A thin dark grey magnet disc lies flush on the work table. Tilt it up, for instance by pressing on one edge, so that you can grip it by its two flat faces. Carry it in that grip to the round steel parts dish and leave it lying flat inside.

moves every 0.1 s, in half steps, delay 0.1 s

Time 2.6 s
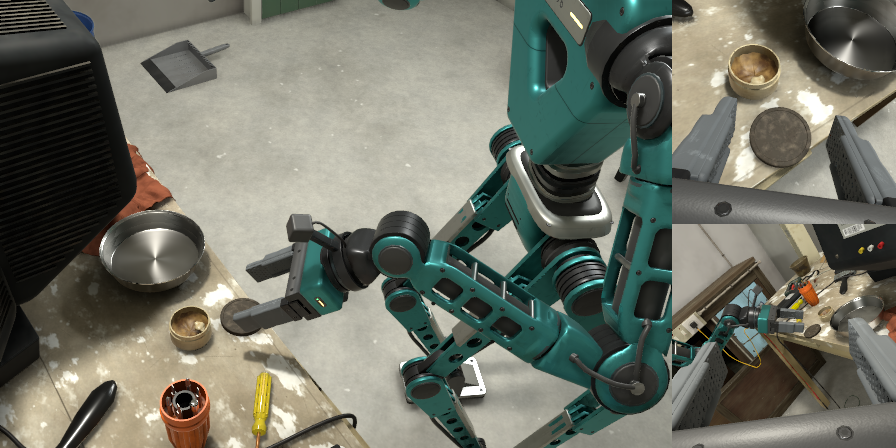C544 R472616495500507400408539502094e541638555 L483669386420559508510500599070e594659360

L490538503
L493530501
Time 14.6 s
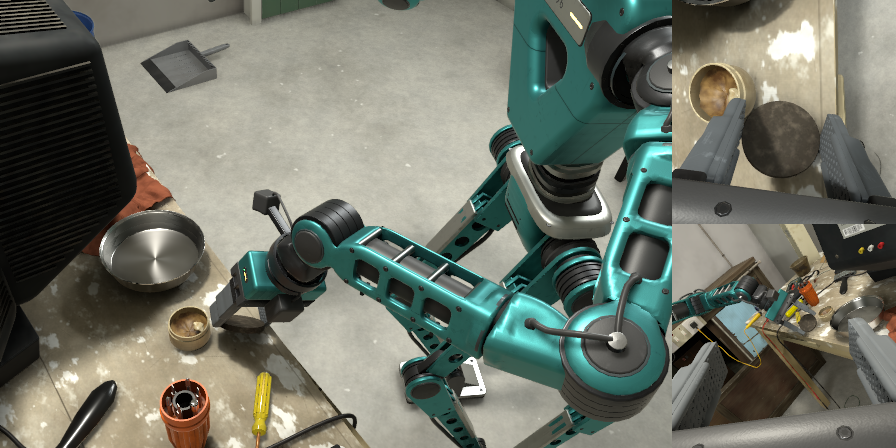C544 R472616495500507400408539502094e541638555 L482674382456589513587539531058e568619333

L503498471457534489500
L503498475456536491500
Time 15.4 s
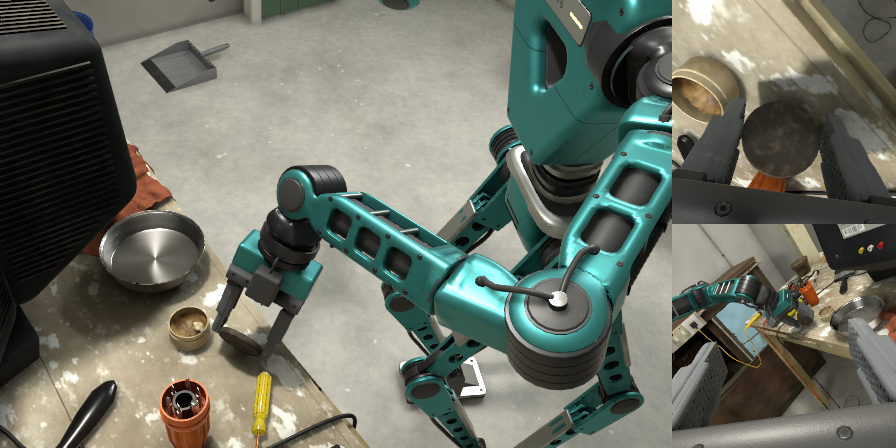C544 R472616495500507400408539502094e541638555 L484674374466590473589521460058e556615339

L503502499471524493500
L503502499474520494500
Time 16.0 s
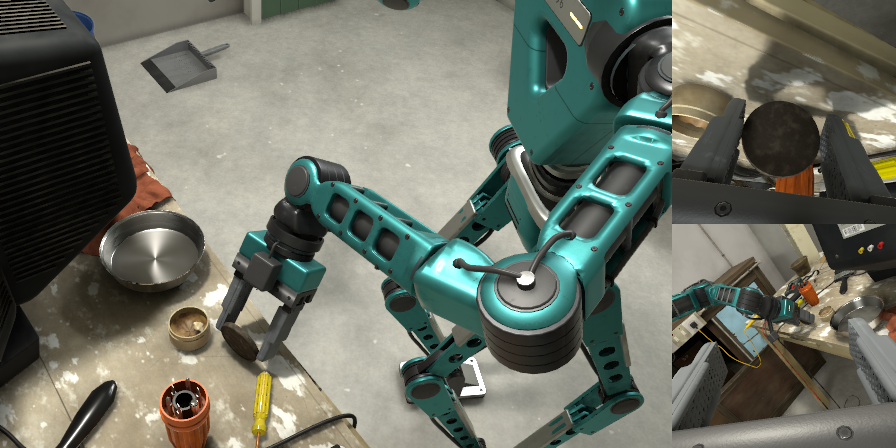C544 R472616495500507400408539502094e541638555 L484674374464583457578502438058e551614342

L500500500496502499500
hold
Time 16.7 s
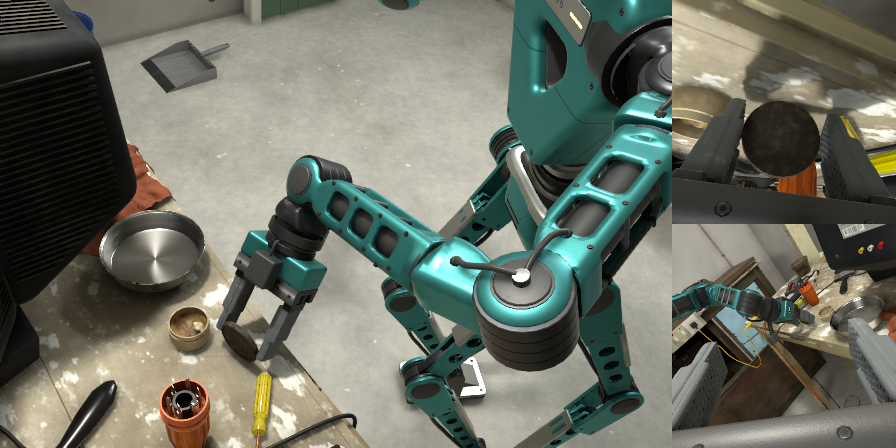C544 R472616495500507400408539502094e541638555 L484674374462580454577500437058e550614343

hold
hold
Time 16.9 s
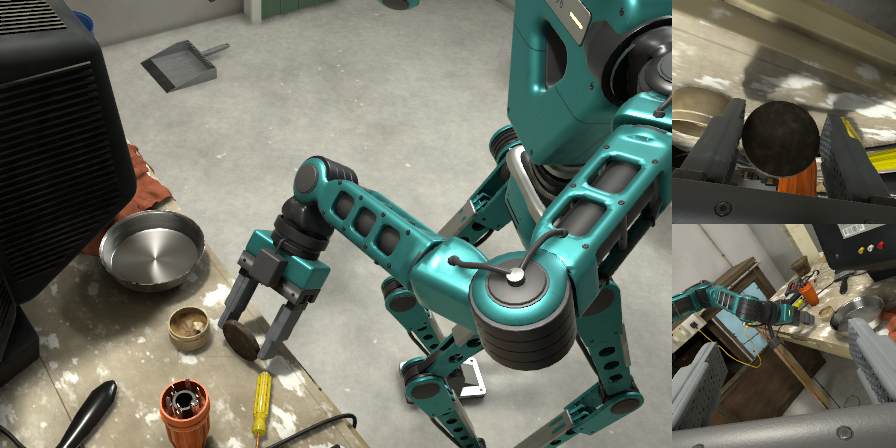C544 R472616495500507400408539502094e541638555 L484675374459577451577500437058e550615344

L500500500501500498510
L500500500501500498509
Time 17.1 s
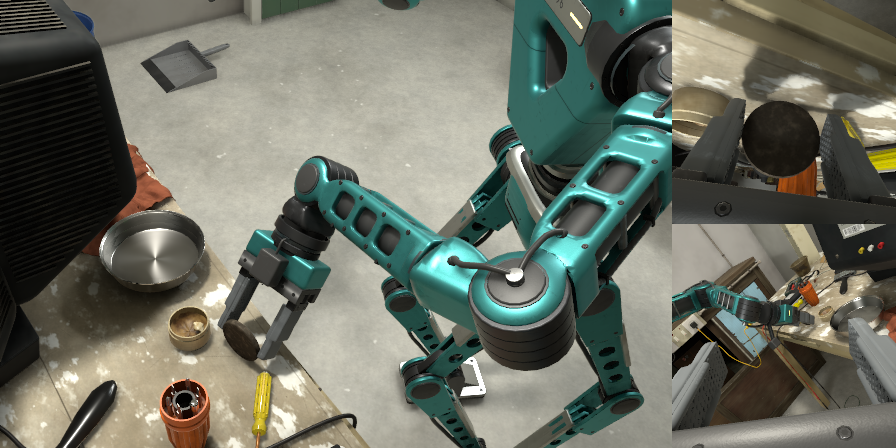C544 R472616495500507400408539502094e541638555 L484675374459577451577500437058e550615344

L500500500500500500500
hold
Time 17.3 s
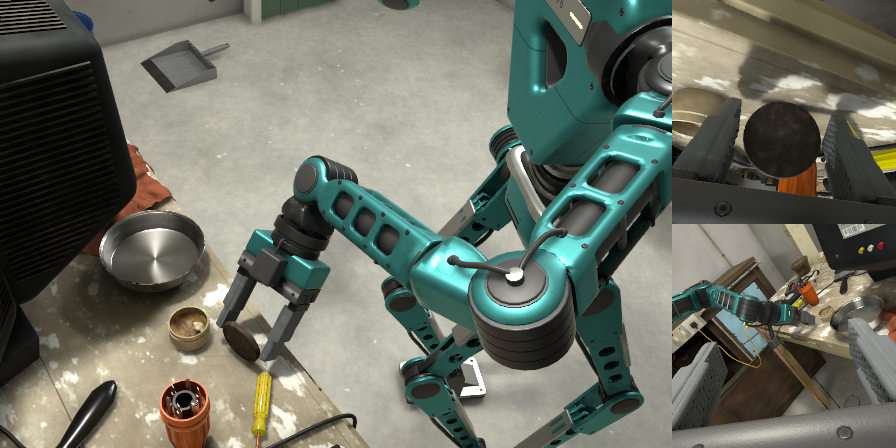C544 R472616495500507400408539502094e541638555 L484675374460578451577500437067e550615344

L501500498500500500505
hold
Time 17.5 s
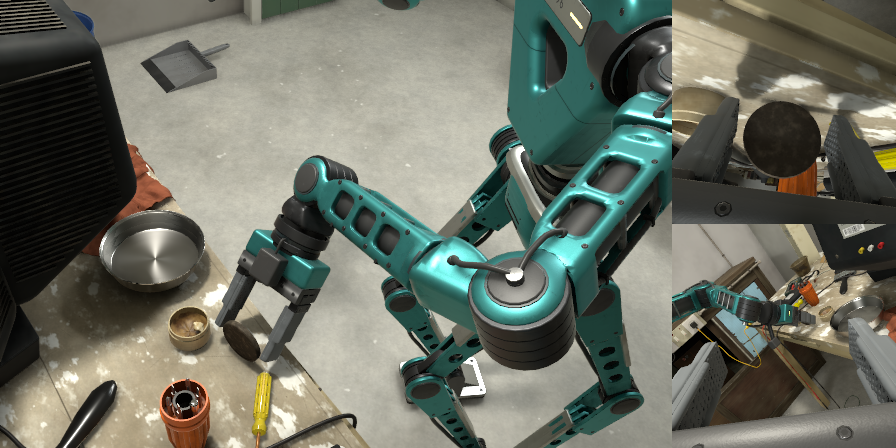C544 R472616495500507400408539502094e541638555 L484675374460577451577500437067e550615344

hold
hold
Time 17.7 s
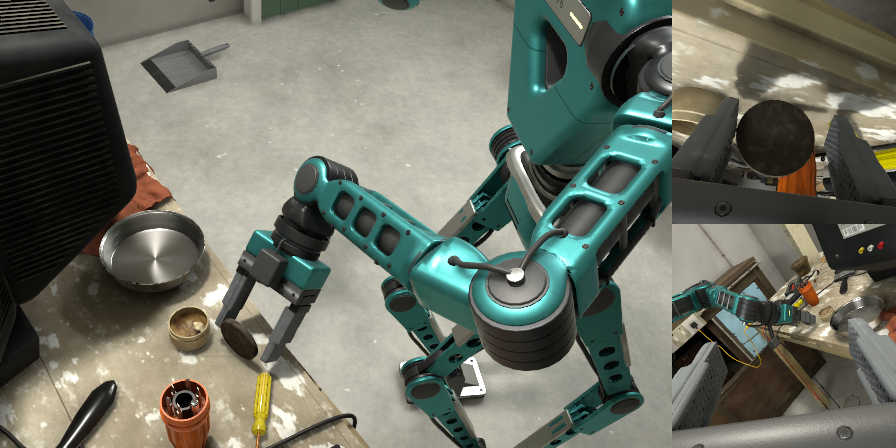C544 R472616495500507400408539502094e541638555 L484675374460577451577500437071e550615344

hold
L500500500502498501500
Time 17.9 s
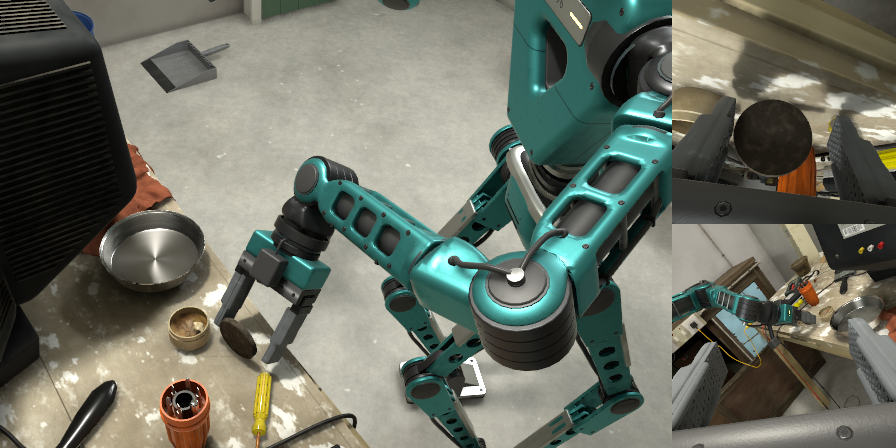C544 R472616495500507400408539502094e541638555 L484675374460577451577500437072e550615344

L499500502508494501500
L499500502514488501500
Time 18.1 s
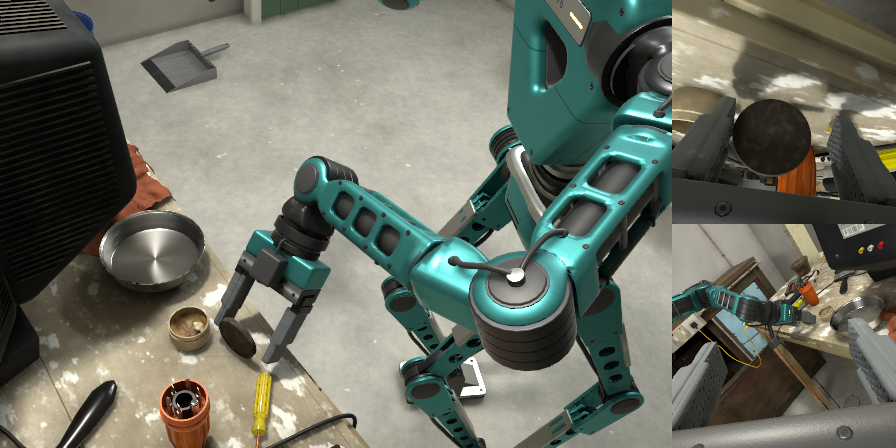C544 R472616495500507400408539502094e541638555 L484675374460578451578501437072e550615344

L499498502520482504500
L497496501526478506500
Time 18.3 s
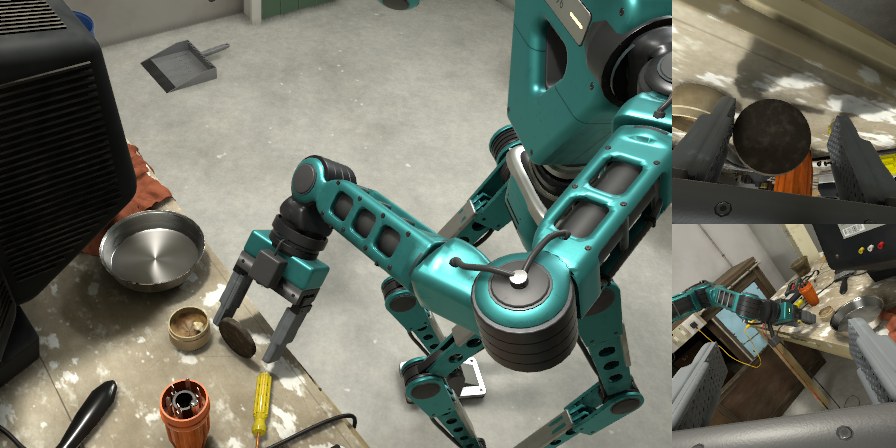C544 R472616495500507400408539502094e541638555 L484674374462580454580504441072e550615343

L497496501532474506500
L497496501536470506500
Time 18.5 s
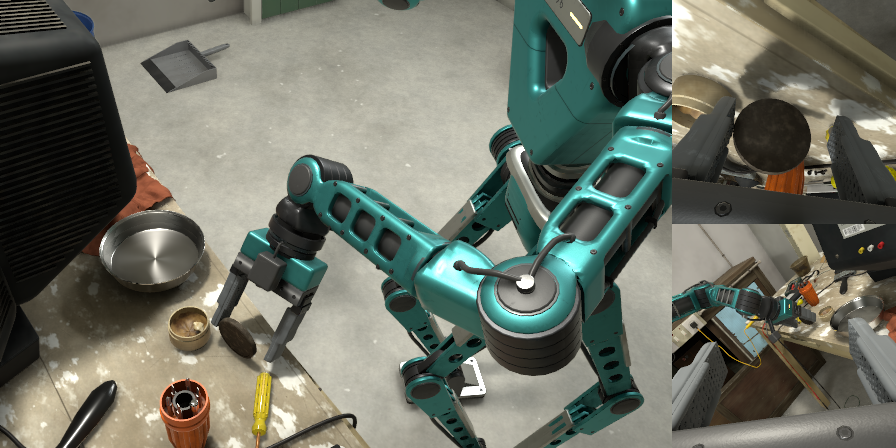C544 R472616495500507400408539502094e541638555 L484674374463583459585512448072e552615342

L497496501540468507500
L497496501542466508500
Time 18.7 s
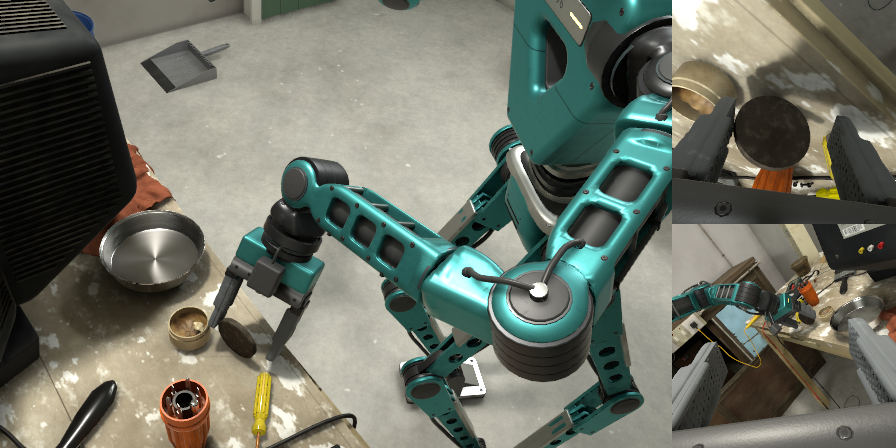C544 R472616495500507400408539502094e541638555 L484674374466588466590520461072e554615341

L497496501544464509497
L498496499544464509500
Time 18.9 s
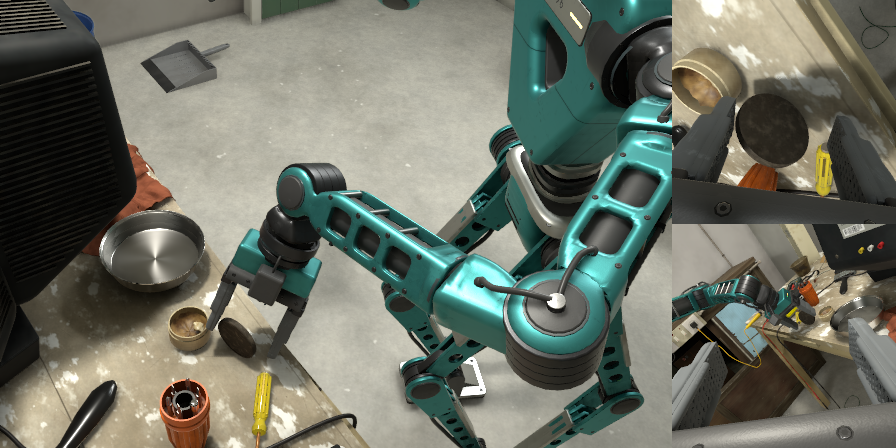C544 R472616495500507400408539502094e541638555 L483673375467591477593528477072e557616339

L496496499544464509492
L497496497544464509500
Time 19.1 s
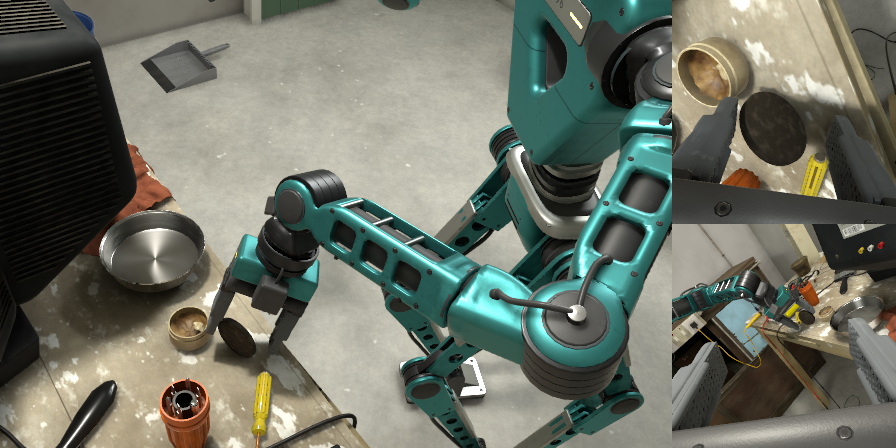C544 R472616495500507400408539502094e541638555 L483673375466593488594534496069e560616336

L499496497544464509492
L499496497544466509500
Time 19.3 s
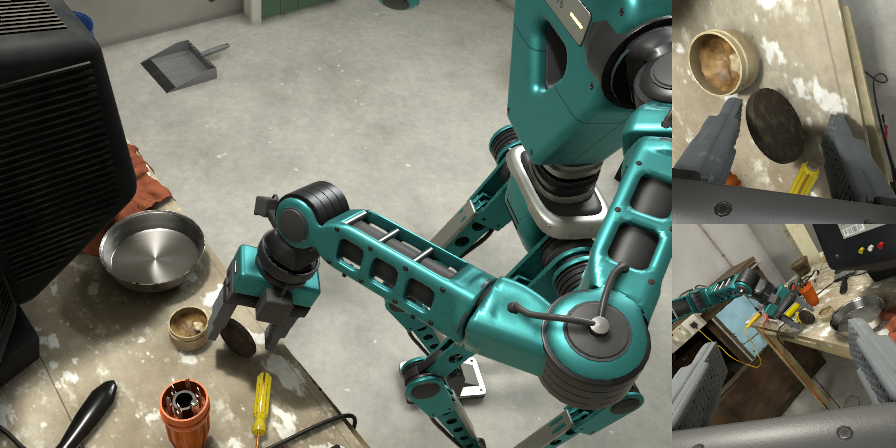C544 R472616495500507400408539502094e541638555 L483672374463593501591536520058e566617333

L499498497544466509491
L500498496544464509500
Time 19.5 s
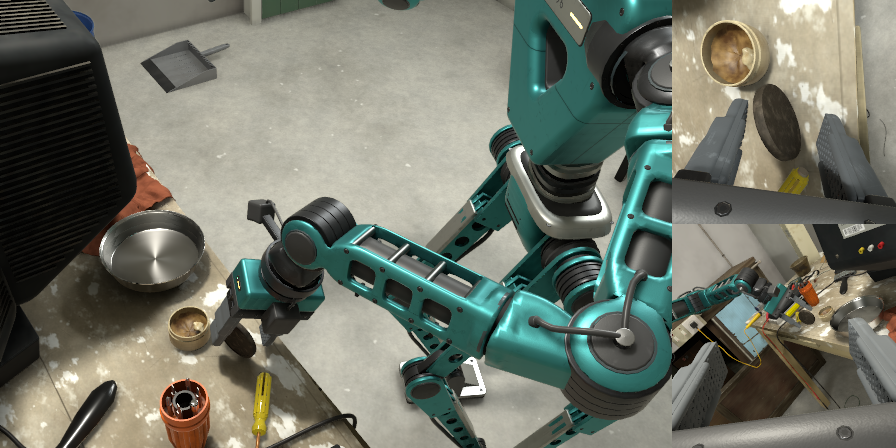C544 R472616495500507400408539502094e541638555 L483672374460591509588535533054e568617332

L501498496544464509491
L501500498544466509500
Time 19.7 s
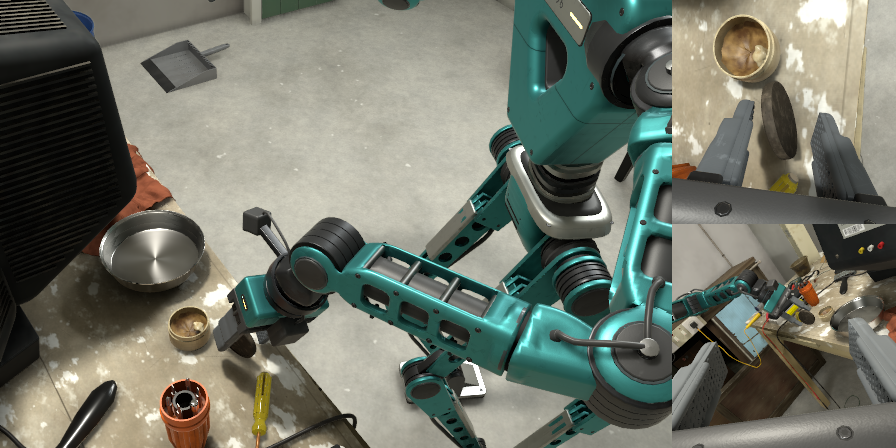C544 R472616495500507400408539502094e541638555 L483672374455587519581531551045e573617331

L501500498542468508496
L501500496538470507500
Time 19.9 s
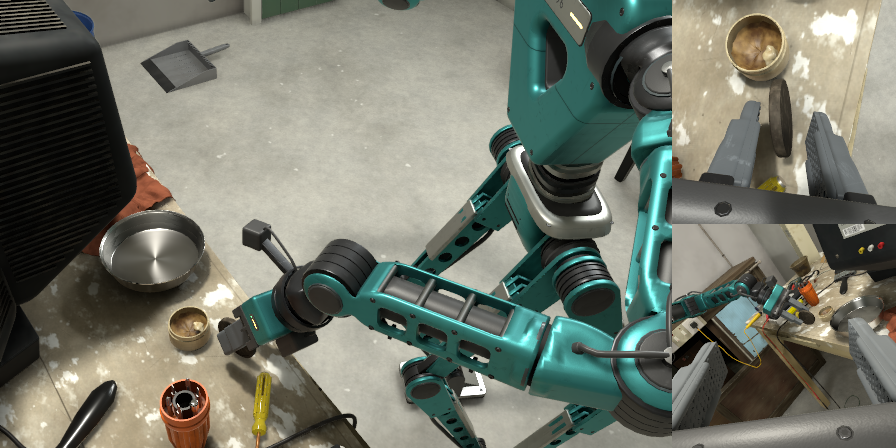C544 R472616495500507400408539502094e541638555 L483671373449582527572523566037e578617329

L503500497535472505500
L503502499528476505500
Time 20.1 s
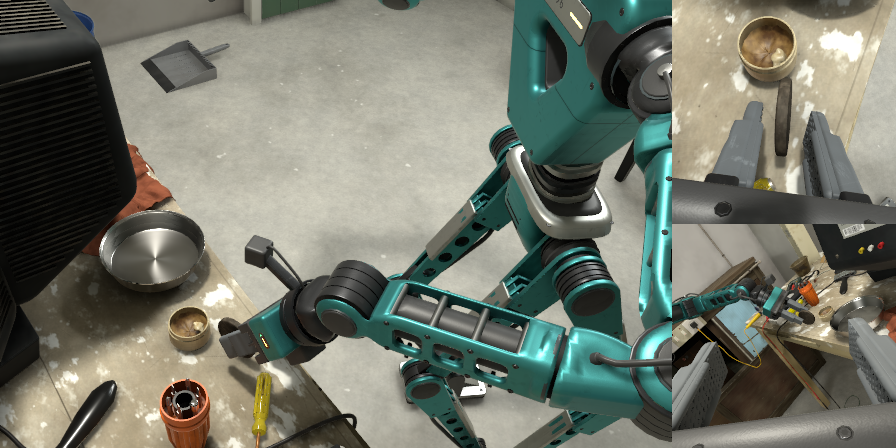C544 R472616495500507400408539502094e541638555 L483671373443576532563514577033e581617328

L500500500522482504500e515494495
L500500500516488504500
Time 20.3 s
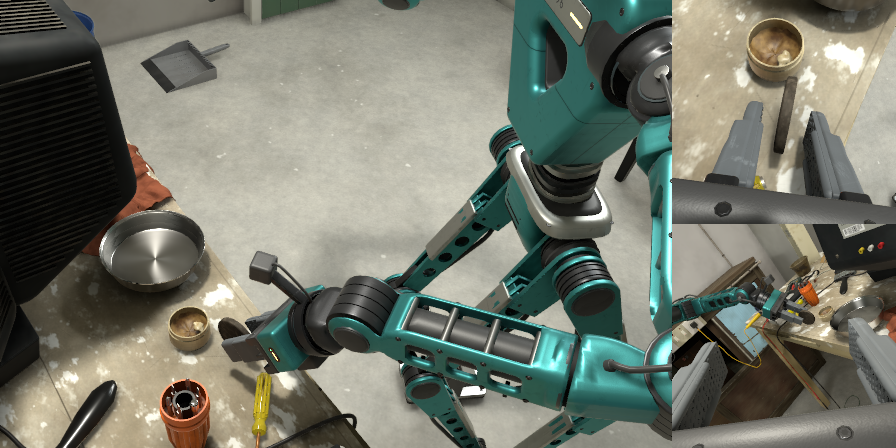C544 R472616495500507400408539502094e541638555 L483672373439571535555506584033e584617328

L500500500510492502500
hold
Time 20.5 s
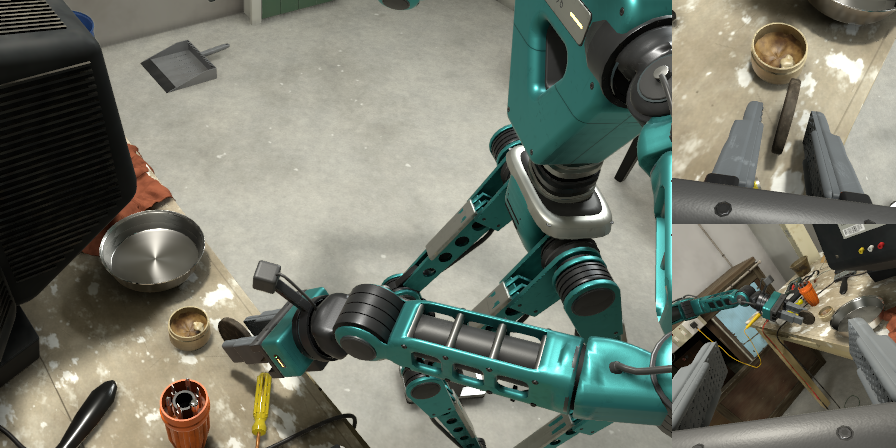C544 R472616495500507400408539502094e541638555 L483671373436568536550501586033e585617327

hold
L500500500500500500467
